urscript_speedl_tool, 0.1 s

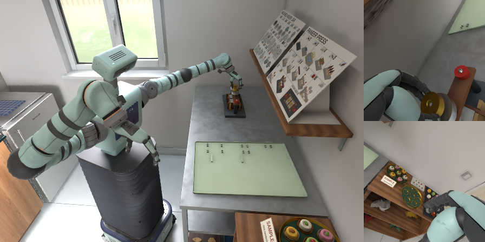R -131 437 469, 0 100 0, 89 0 -45, 81, tips 13 -10 103, 18 89 104, 3 90 105. L 338 703 1392, 0 100 -3, -86 2 50, 30, tips 12 -19 104, 20 -62 105, 6 -61 105. Base. Camera 874, -2 57 82, 100 4 0

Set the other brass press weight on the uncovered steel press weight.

speedl(in_tool([0.000, 0.000, 0.000, 0.00, 0.00, 0.00]), a=5) # right
rq_move(0) # right
set_thumb([0.000, 0.000, 0.000]) # right
set_index([0.000, 0.000, 0.000]) # right
set_middle([0.000, 0.000, 0.000]) # right
speedl(in_tool([-0.003, -0.006, 0.014, 0.00, 0.00, 0.00]), a=5) # left
rq_move(207) # left
set_thumb([0.000, 0.000, 0.000]) # left
set_index([0.000, 0.000, 0.000]) # left
set_middle([0.000, 0.000, 0.000]) # left
set_base([0.000, 0.000, 0.00])
